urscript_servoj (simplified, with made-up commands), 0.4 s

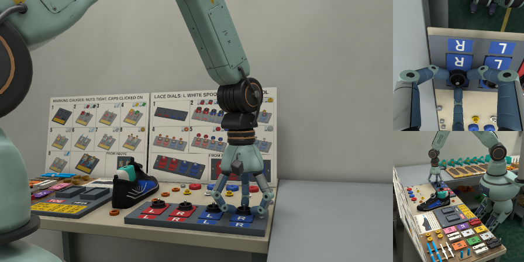R joints 28 34 110 6 29 -97, 386 -228 21, -2 -1 -100, 44 90 -2, 37, tips 0 -27 132, 23 13 132, -23 13 133. Torso joints 261. Base. Camera -264 -337 265, 95 31 -10, 30 -95 -4
servoj([0.4917, 0.5986, 1.9153, 0.1023, 0.5063, -1.6927])
rq_move(188)
set_thumb([0.000, -0.027, 0.132])
set_index([0.023, 0.013, 0.132])
set_middle([-0.023, 0.013, 0.133])
set_torso([0.261])
set_base([0.000, 0.000, 0.0000])

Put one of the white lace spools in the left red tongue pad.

servoj([0.4366, 0.6367, 1.7472, 0.0799, 0.6238, -1.6465])
rq_move(186)
set_thumb([0.000, -0.027, 0.133])
set_index([0.024, 0.014, 0.132])
set_middle([-0.023, 0.014, 0.133])
set_base([0.000, 0.000, -0.0003])
